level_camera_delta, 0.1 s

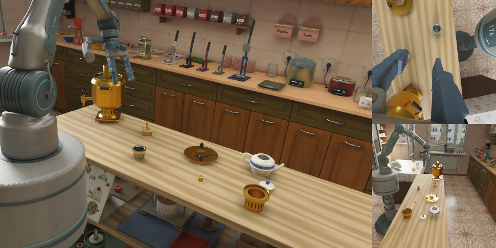R -258 375 1296, 22 94 -24, -81 4 -58, 56. Base. Camera 660, 4 39 92, 100 -9 0

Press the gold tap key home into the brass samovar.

R519524513496481495500 B500500500
